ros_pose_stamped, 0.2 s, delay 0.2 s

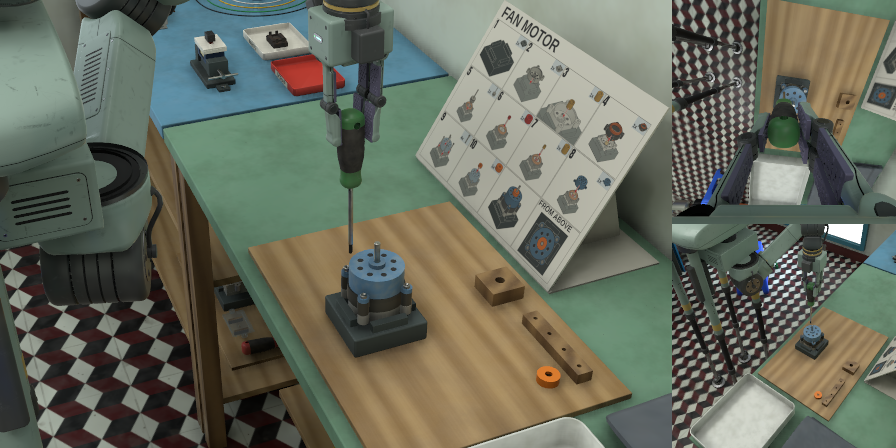R 543 27 303, 0 0 -100, 99 14 0, 31. Base. Camera 122 -944 864, 32 77 -55, 92 -38 0
pose: {position: {x: 0.5433, y: 0.0274, z: 0.3034}, orientation: {x: 0.658, y: 0.753, z: 0.000, w: 0.001}}
gripper: {position: 0.0310}
base: {forward: 0.0000, left: 0.0000, turn_left: 0.000}

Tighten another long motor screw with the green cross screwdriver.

pose: {position: {x: 0.5406, y: 0.0336, z: 0.2827}, orientation: {x: 0.603, y: 0.798, z: -0.001, w: -0.001}}
gripper: {position: 0.0220}
base: {forward: 0.0001, left: 0.0000, turn_left: 0.000}
